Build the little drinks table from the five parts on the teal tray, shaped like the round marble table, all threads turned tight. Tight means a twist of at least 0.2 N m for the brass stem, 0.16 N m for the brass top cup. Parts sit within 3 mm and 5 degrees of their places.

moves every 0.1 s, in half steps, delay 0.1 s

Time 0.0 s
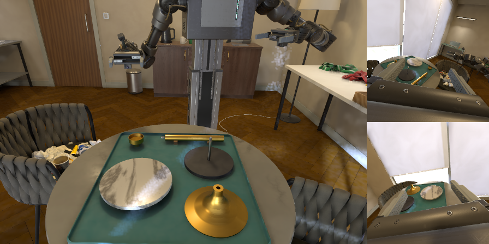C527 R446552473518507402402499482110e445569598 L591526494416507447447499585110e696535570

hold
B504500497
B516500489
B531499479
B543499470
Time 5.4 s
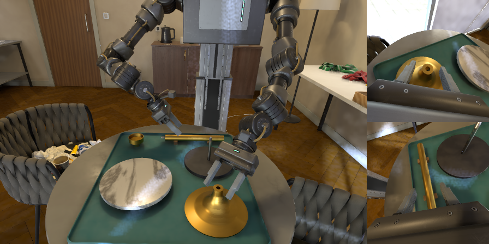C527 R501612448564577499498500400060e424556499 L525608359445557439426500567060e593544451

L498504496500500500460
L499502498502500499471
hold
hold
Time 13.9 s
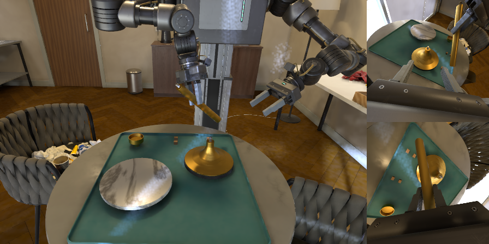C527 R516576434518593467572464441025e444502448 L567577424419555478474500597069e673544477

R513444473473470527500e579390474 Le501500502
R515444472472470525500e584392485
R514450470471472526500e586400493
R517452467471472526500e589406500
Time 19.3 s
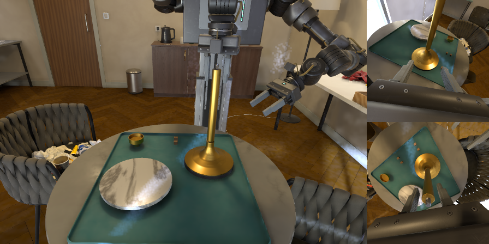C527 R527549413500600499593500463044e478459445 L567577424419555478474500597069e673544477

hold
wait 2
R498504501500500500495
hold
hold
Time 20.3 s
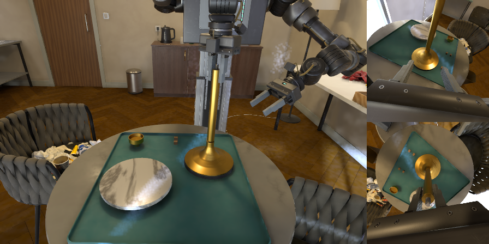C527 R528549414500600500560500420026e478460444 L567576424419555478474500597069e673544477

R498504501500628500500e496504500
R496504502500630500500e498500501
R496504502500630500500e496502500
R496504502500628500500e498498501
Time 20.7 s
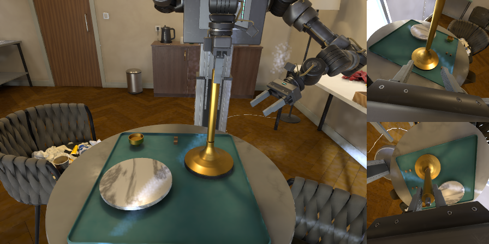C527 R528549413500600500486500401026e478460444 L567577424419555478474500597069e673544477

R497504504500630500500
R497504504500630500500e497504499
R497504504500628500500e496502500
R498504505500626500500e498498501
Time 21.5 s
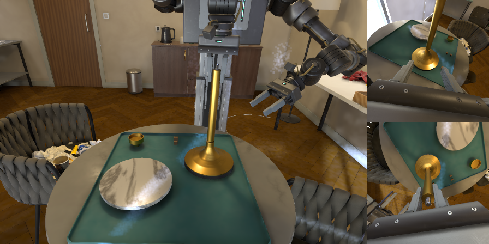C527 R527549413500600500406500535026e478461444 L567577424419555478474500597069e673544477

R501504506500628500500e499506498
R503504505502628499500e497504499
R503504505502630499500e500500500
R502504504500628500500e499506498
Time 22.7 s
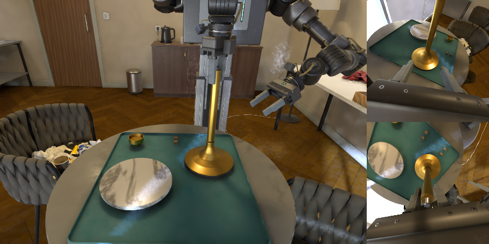C527 R527550414500600500557500582033e478460444 L567576424419555478474500597069e673544477

R498498501500372500500e513470512
R498498501500372500500
R500498500500372500500
R500500500500374500500e515472512
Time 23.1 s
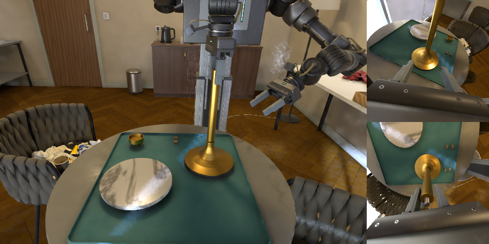C527 R527550414500600500472500596033e481454447 L567576424419555478474500597069e673544477

R500500500500372500500
R500498500500372500500e505486506
R500500500499372498500e497500499
R498502501499374498500e495502498
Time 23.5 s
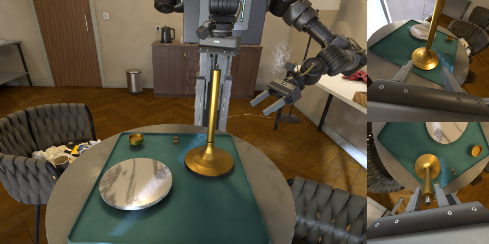C527 R528550414500600500407500537033e484450449 L567576424419555478474500597069e673544477

R498500501500374500500e500500500
R500498500500372500500e500500500
R502498499500374500500e503498501
R500500500500372500500e500500500
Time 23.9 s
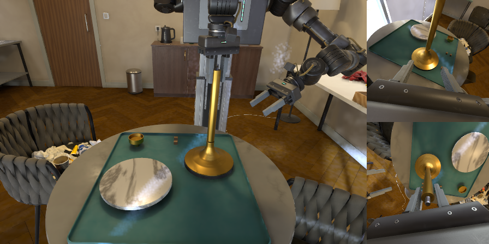C527 R527550414500600500413500451033e484450448 L567576424419555478474500597069e673544477

R498500501500374500500e500500500
R498500501500372500500e500500500
R500500500500372500500e497502499
R500500500500372500500
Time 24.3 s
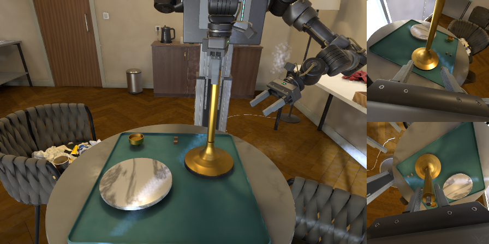C527 R527550414500600500483500401033e484450448 L567576424419555478474500597069e673544477

R500500500500372500500e501498502
R500500500500372500496e497502499
R500500500500374500500
R499500498500382500500
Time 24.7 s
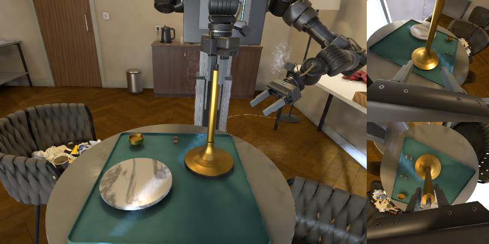C527 R528550414500600500566500425031e484450449 L567576424419555478474500597069e673544477

R500500500500422500500
R501500502500468500500
hold
hold
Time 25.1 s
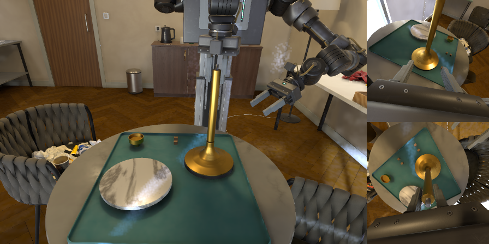C527 R528550414500600500593500463029e486447450 L567576424419555478474500597069e673544477

hold
hold
hold
R501500502500550500494
R500500500500600500500
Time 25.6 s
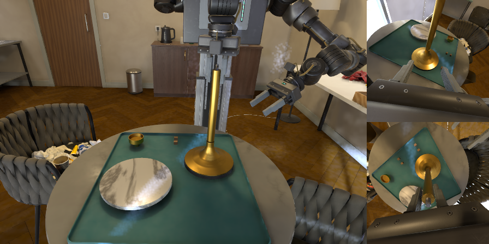C527 R527550413500600500593500463029e486447450 L567576424419555478474500597069e673544477

R498500501500626500500
R497500499500628500500
R498500501500628500500
R496500502500626500497
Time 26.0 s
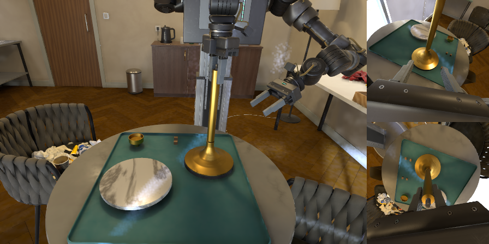C527 R528550413499600500540500408025e482452447 L567577424419555478474500597069e673544477

R496500502500626500500
R496500502499628498500
R497500504499628498500
R497500504500626500500
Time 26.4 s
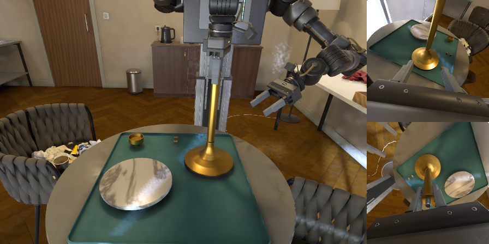C527 R528550413500600500454500411025e479458445 L568577424419555478474500597069e673544477

R498500505500626500500e499506498
R498500505500628500500e500500500
R498500505500628500500e501496502
R500500504502628499500e500500500
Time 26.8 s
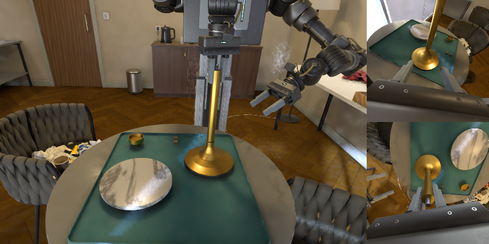C527 R527550413500600499402500480025e478461444 L567577424419555478474500597069e673544477

R500500504502626499500e502500499
R500500504500628500500e502500499
R500500504500626500500e500502500
R502500504500626500500e500502500
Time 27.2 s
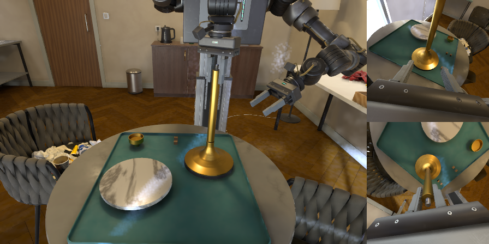C527 R527550413500600500424500565025e478461444 L567576424419555478474500597069e673544477

R502500504500626500500e500502500
R502500504500626500500e501496502
R502500504499628498500e499504498
R502500504500626500500e500498500
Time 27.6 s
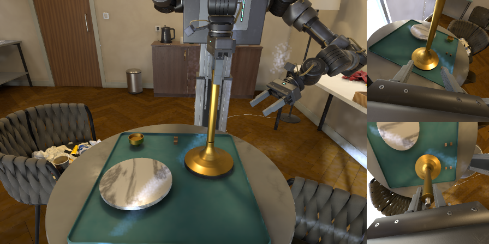C527 R527550413499600500503500600025e478461444 L567577424419555478474500597069e673544477

R501500502500626500500e499504498
R501500502500612500507e501496502
R501500502499530498500e503484505
R501500502500438500500
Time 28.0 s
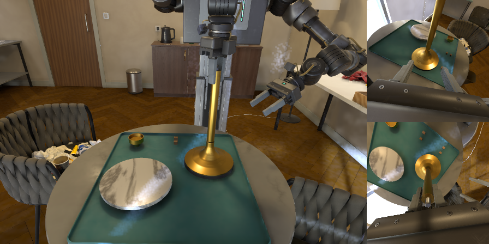C527 R527550414500600500577500563026e478461444 L567577424419555478474500597069e673544477

R500500500500384500500
R500500500500372500500e514470511
R500500500500372500500
R500498500500372500500
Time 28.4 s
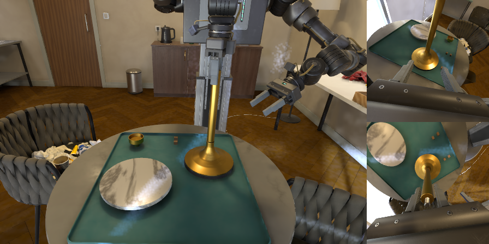C527 R527551414500600500527500596032e480456446 L567576424419555478474500597069e673544477

R500498500500374500500e517472512
R500500500500372500500
R500500500500372500500e508484507
R498500501500374500500e499496503
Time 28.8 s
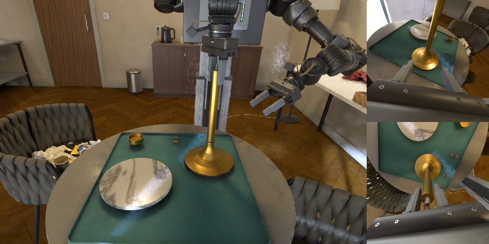C527 R527550413500600500441500581032e484450448 L567576424419555478474500597069e673544477

R500500500500372500500e498498501
R500500500500372500500e497502499
R500500500500372500500e495504498
R500500500500374500500
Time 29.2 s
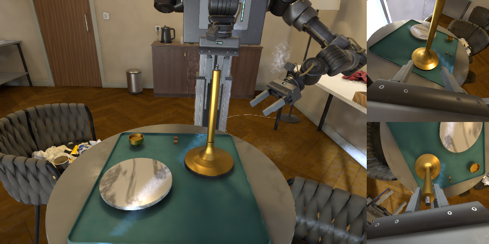C527 R527550414500600500400500505032e484450448 L567576424419555478474500597069e673544477

R500498500500374500500e499496503
R500498500500374500500e496502500
R500500500500372500500
R500500500500372500500e498498501
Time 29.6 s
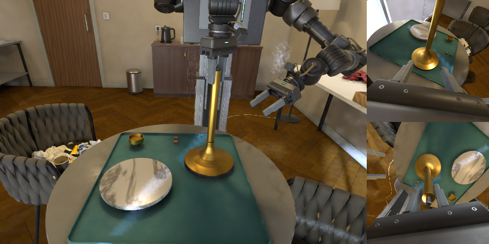C527 R527550414500600500433500426032e484450448 L567576424419555478474500597069e673544477

R500500500500372500500e495502498
R500500500500372500500e496504497
R498500501500372500500e498500501
R498500501500372500496
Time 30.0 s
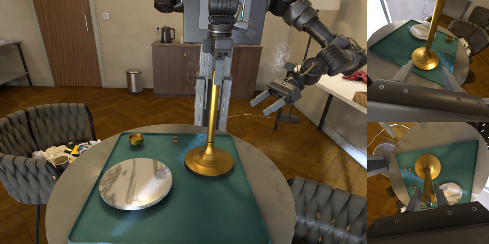C527 R527550413500600500517500401032e484450448 L567576424419555478474500597069e673544477

R500500500500372500500
R500498500500380500500
R501500502500422500500
hold
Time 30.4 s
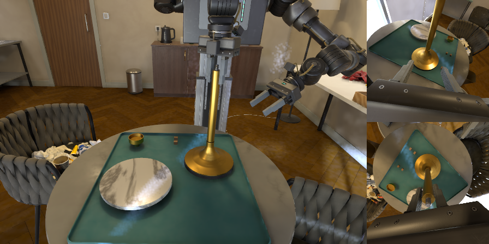C527 R527550413500600500587500450028e486447450 L567576424419555478474500597069e673544477

hold
hold
hold
hold
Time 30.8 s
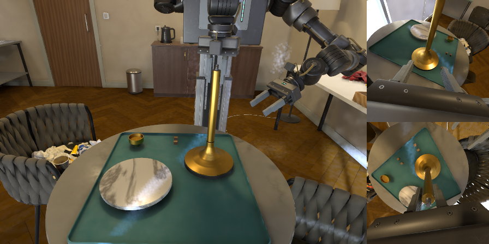C527 R527550413500600500593500463028e486446450 L567576424419555478474500597069e673544477

R500498500500550500495
R500500500500598500500
R500500500502624499500
R498500501502626499500
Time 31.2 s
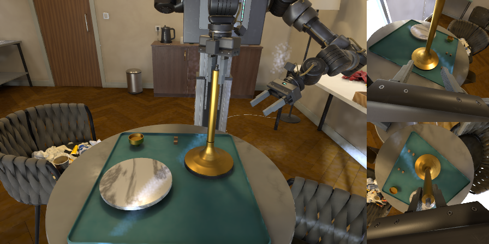C527 R528550414500600500569500427025e485448449 L567576424419555478474500597069e673544477

R498500501500628500500
R496500502500628500496
R496500502500628500500
R496500502500628500500
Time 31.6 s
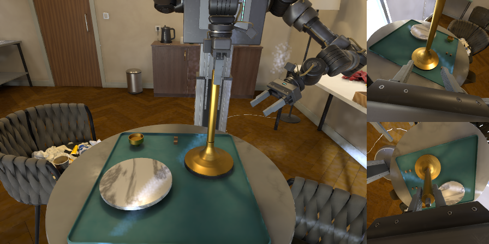C527 R528550413500600500474500403026e480456446 L568577424419555478474500597069e673544477

R497500504500628500500
R497500504500628500500
R499500503500628500500e492522493
R499500503500626500500e499504498
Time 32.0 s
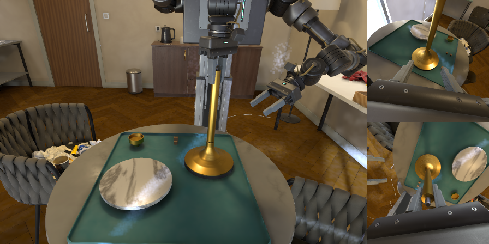C527 R527550413500600500414500449025e478460444 L567577424419555478474500597069e673544477

R499500503500628500500
R499500503500628500500e500500500
R499500503502628499500e503496501
R499500503502628499500e503496501
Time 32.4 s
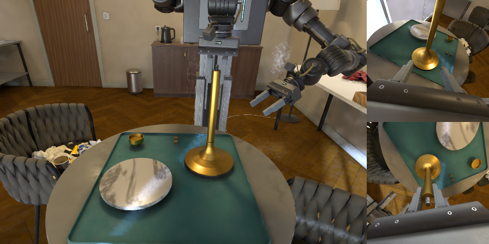C527 R527550413500600500407500536025e477462444 L567577424419555478474500597069e673544477

R499500503500628500500e500502500
R499500503500626500500e500502500
R499500503500626500500e503496501
R499500503500628500500e502500499
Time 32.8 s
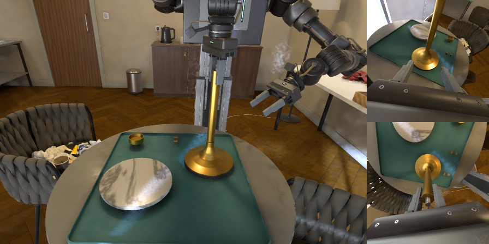C527 R527551413500600500469500595025e478461444 L567577424419555478474500597069e673544477

R501500502500628500500e500500500
R499500503500628500500e499504498
R499500503500628500500e500500500
R499500503500612500510e500502500
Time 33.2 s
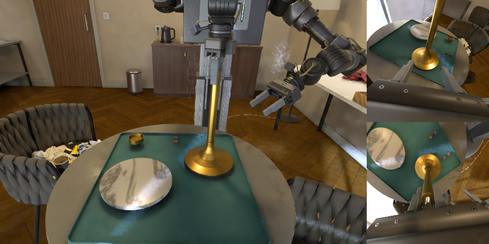C527 R527551413500600500555500583025e478461444 L567576424419555478474500597069e673544477

R501500502500528500507
R501500502500438500500
R500500500500386500500e509472509
R500500500500374500500
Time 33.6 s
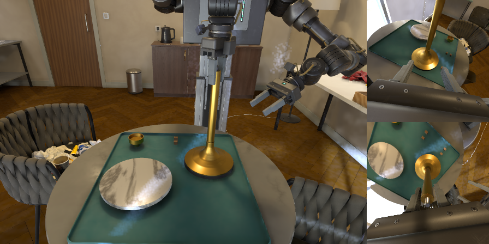C527 R527551414500600500548500588032e479459445 L567576424419555478474500597069e673544477

R500500500500370500500
R501500502500372500500e514470511
R500498500500372500500
R500498500500372500500
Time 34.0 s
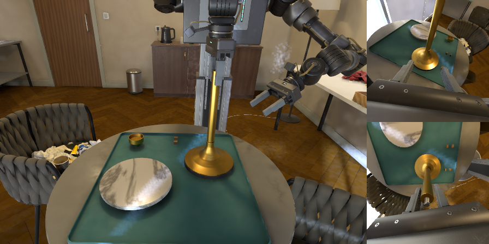C527 R527551414500600500472500596032e481455446 L567576424419555478474500597069e673544477

R500500500500372500500
R498500501500374500500e508486507
R498500501500374500500e499496503
R500500500500372500500e497502499
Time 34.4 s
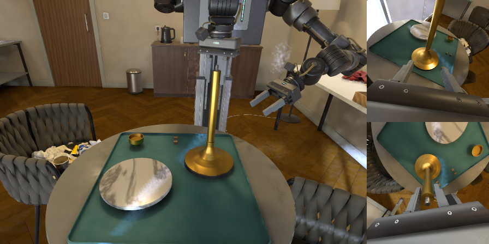C527 R527551414499600500404499527032e484450448 L567577424419555478474500597069e673544477

R500500500500372500500e497500499
R500500500500372500500e500500500
R500500500500374500500e501498502
R500500500500374500500e498500501
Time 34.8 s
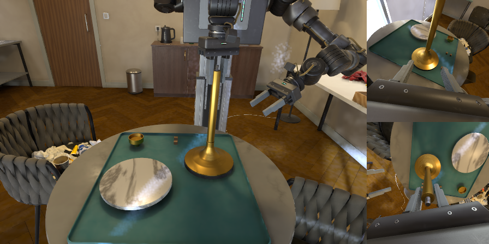C527 R527551414500600500413499451032e484450448 L567577424419555478474500597069e673544477

R500500500500374500500e498498501
R500500500500372500500e500498500
R500498500500374500500e497500499
R500498500500372500500e500500500
